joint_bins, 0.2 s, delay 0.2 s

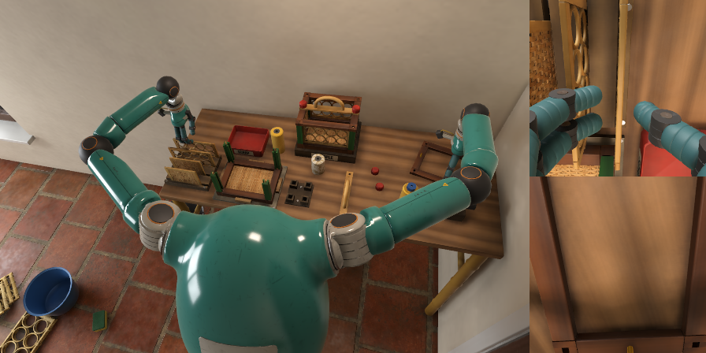R joints 79 86 -67 58 101 -80 14, 511 -604 38, -1 0 -100, 91 -41 0, 126, tips 0 -101 126, 12 102 129, -12 102 129. L joints 100 79 -69 92 -82 91 27, 537 331 137, 0 -1 -100, 99 -16 0, 23, tips 0 21 146, 12 -20 147, -12 -19 146. Torso joints 414. Base. Camera -303 -187 1106, 56 18 -81, 13 -98 -13

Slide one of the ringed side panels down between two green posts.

128 128 128 128 128 128 128 255 128 128 128 128 128 128 128 128 128 128 128 128 129 128 128 129 47 128 128 128 128 128 128 128 128 128 128 128 128 128
